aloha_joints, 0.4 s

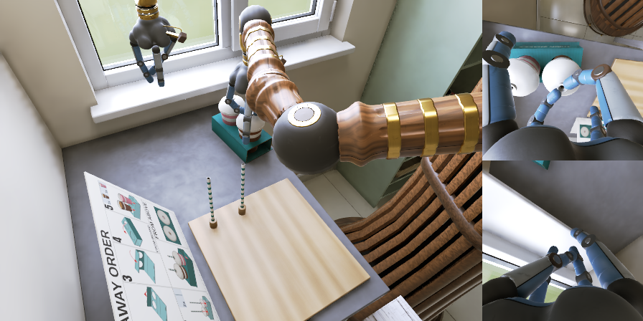R joints 40 96 -108 65 103 -76 9, 842 -376 1070, 0 0 -100, 97 24 0, 0, tips 0 27 160, 32 5 189, -1 35 190, -32 3 189. L joints -4 73 -87 86 72 -92 77, 555 -244 999, 0 0 -100, -98 20 0, 14, tips 0 16 160, 116 0 177, 0 -18 160, -117 0 177. Torso joints 435. Base. Camera 630 488 1585, -4 -67 -74, -100 5 1
[-0.070, 1.269, -1.511, 1.494, 1.264, -1.604, 1.351, 0.07, 0.000, 0.016, 0.160, 0.116, 0.000, 0.177, 0.000, -0.018, 0.160, -0.117, 0.000, 0.177, 0.691, 1.668, -1.880, 1.134, 1.790, -1.331, 0.158, 0.00, 0.000, 0.027, 0.160, 0.032, 0.005, 0.189, -0.001, 0.035, 0.190, -0.032, 0.003, 0.189, 0.435, 0.000, 0.000, 0.000]

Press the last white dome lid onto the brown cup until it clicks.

[-0.069, 1.276, -1.498, 1.505, 1.274, -1.624, 1.357, 0.07, 0.000, 0.017, 0.160, 0.116, 0.000, 0.177, 0.000, -0.019, 0.160, -0.117, 0.000, 0.176, 0.693, 1.671, -1.879, 1.141, 1.790, -1.331, 0.161, 0.00, 0.000, 0.029, 0.159, 0.032, 0.005, 0.189, -0.001, 0.033, 0.189, -0.032, 0.004, 0.190, 0.434, 0.000, 0.000, 0.000]
